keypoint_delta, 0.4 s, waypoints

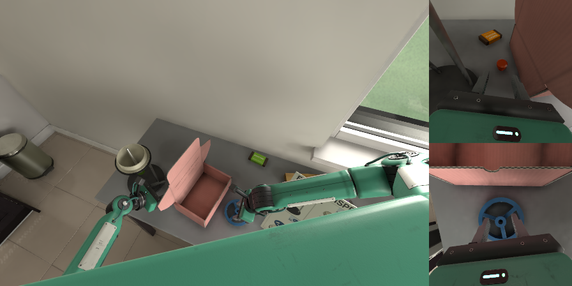R 96 837 265, -31 95 11, 34 0 94, 50. L -203 814 353, 60 55 58, 69 1 -72, 52. Base. Head -12 54. Camera 868, 0 81 59, 100 0 0

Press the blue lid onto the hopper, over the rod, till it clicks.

R499500500518500545486500455 L499500500 B500500500
